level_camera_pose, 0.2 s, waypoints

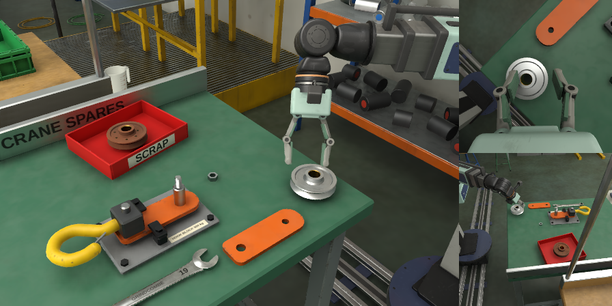R 152 505 678, -5 85 -52, -100 0 9, 57. Base. Camera 581, 0 59 81, 100 0 0
R538626420495585448400500509057 B500500500

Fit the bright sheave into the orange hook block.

R542628420504585447400500492057
